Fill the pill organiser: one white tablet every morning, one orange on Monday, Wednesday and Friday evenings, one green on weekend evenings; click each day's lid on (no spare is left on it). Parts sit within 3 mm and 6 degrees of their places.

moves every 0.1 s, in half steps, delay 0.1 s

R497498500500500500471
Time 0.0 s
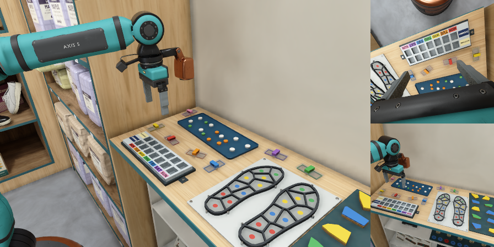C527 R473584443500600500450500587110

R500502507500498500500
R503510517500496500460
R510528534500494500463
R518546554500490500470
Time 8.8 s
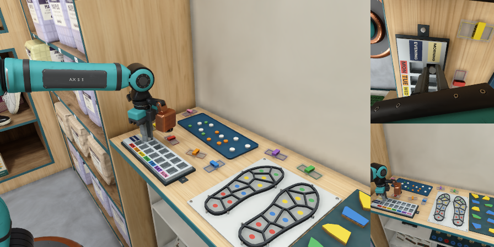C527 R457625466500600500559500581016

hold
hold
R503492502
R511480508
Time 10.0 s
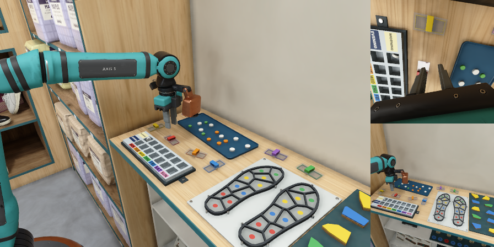C527 R483620483500600500554500584027

R596506565501494498500
R588510559501494498500
R568514545501494498500
R545516529
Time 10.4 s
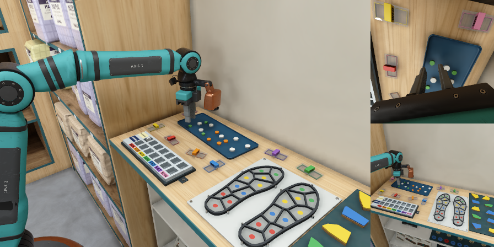C527 R500621494500600500551500586027

R522514513
hold
hold
hold
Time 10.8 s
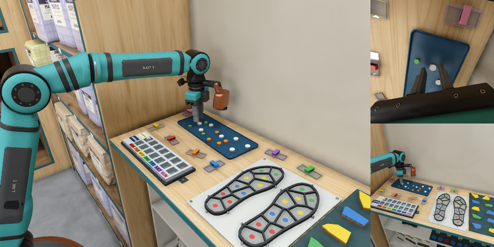C527 R505624497500600500550500587027

R500506500
R500514500
R500520500
R498518499
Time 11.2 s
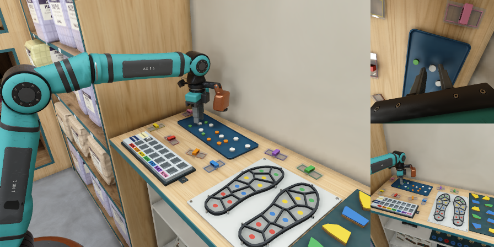C527 R505626497500600500550500587027

R498510499
R498504499
hold
R498498499500500500473
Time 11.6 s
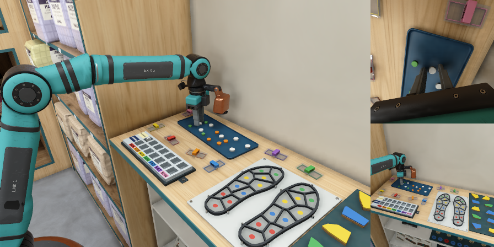C527 R505628497500600500550500587027

hold
hold
hold
R495488497
R490470493
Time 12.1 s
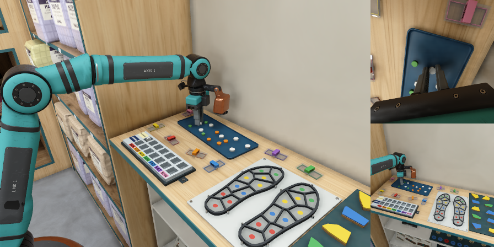C527 R505628497500600500550500587016

R471456475
R442450450
R415458426
R400472413
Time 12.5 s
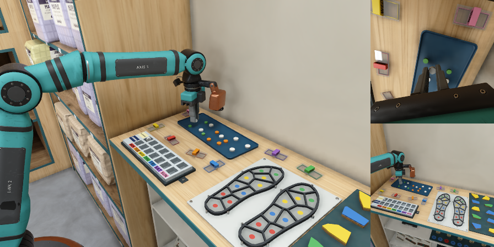C527 R497620489500600500550499586016

R395486410
R396496408
R396502408
R398506409
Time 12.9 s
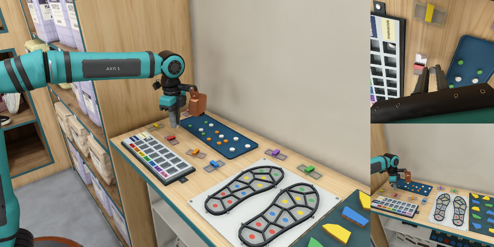C527 R478619473500600501550499587016

R405512419
R422516431
R446522452
R469524474
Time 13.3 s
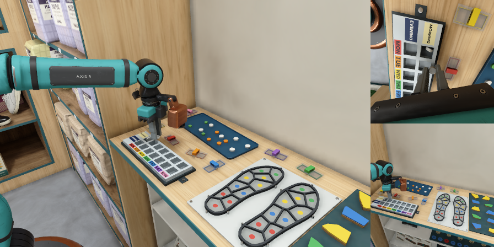C527 R464622460500600501550499587016

R487520491
R497510498
hold
R498498499
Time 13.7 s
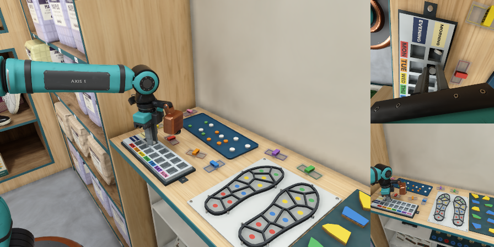C527 R463625459500600500550500587016

hold
hold
R498498499500500500511
hold
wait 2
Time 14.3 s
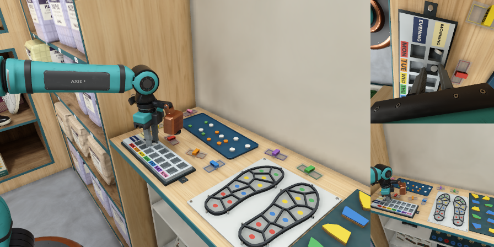C527 R463625459500600500550500587027

R505492503
R515480510
R540472526500504500500
R571472545500506500500
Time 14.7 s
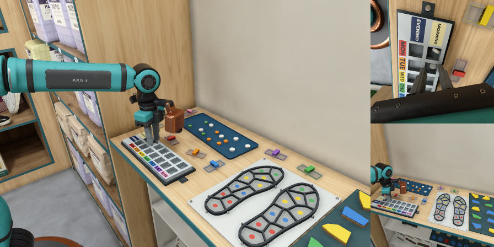C527 R465623461500600500551500586027

R598480559500510500500
R610488567500510500500
R613492569500510500500
R613494569501508498500
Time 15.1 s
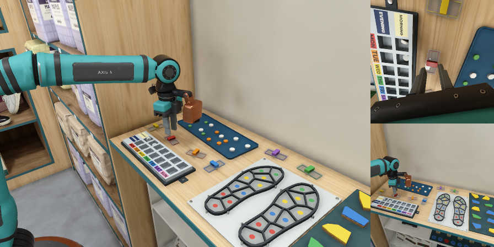C527 R484620472500600500556500583027

R613498569501508498500
R614500567501508498500
R610504567500510500500
R603510562500510500500
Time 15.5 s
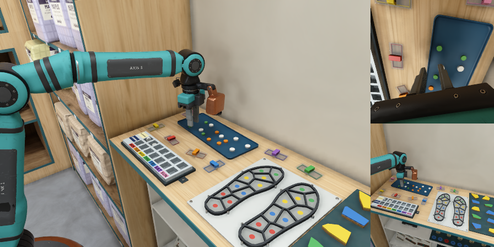C527 R505620484500600500560500580027

R582514550501508498500
R553518532
R526514516501502498500
hold
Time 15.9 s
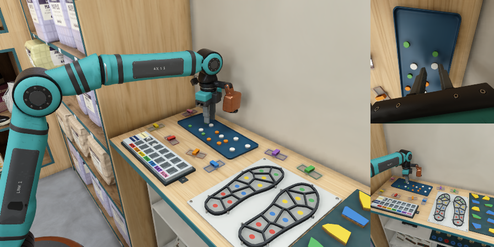C527 R517623491500600500563500578027

R502500501
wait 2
R497508500
R497516500
R497520500
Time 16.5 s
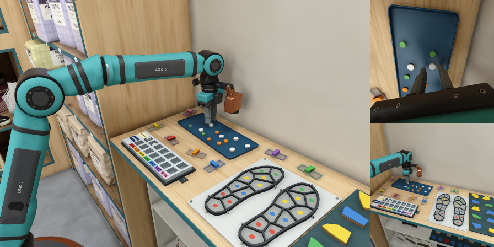C527 R517625492500600500563500578027

R500514500
R498508499
R498504499
hold
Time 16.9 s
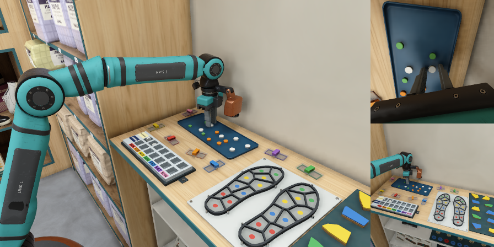C527 R517628492500600500563500578027

hold
R497498500500500500473
hold
hold
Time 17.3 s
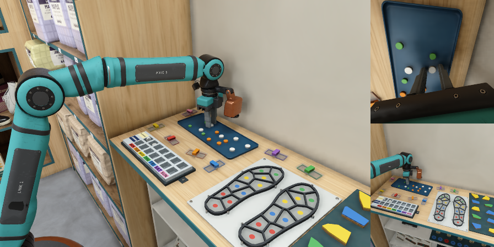C527 R517628492500600500563500578017

hold
R498494499
R495480497
R486466488
R460454467
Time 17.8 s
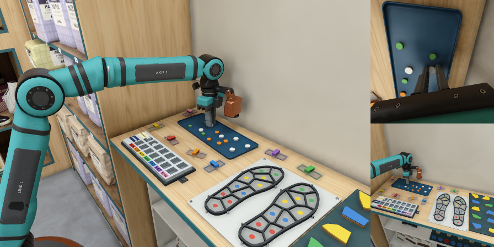C527 R517627492500600500563500578016

R431454445
R409462427
R402476420
R401488419
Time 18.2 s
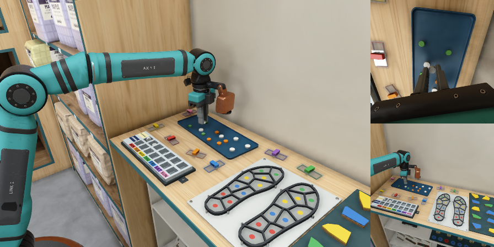C527 R505619482500600501563499578016

R400496420
R398498419
R399502417
R401504419
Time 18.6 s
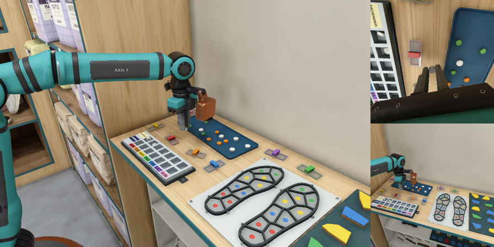C527 R487619467500600501563499578016

R406508425
R420514437
R438520449
R462524471
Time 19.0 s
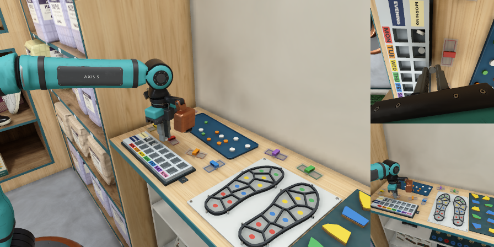C527 R471621455500600501563499578016

R483522486
R495514497
hold
hold
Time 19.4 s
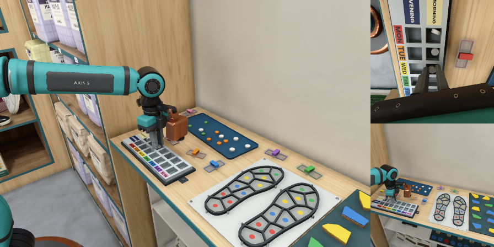C527 R468625452500600500563500578016

hold
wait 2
R500498500500500500510
hold
hold
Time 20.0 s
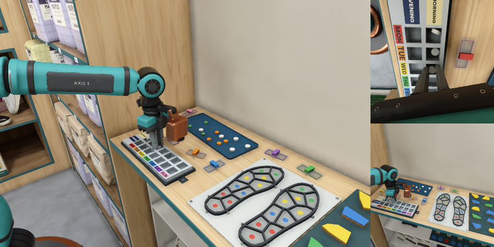C527 R468625452500600500563500578026

R497498500
R502490504
R510480510
R532472527
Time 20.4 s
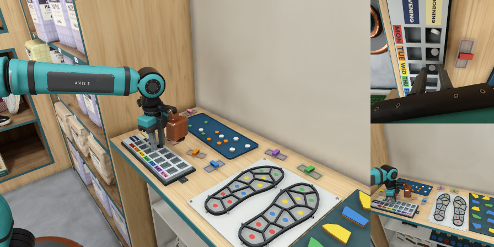C527 R469624452500600500563500578026

R559472551
R584480571
R598488580
R601494583
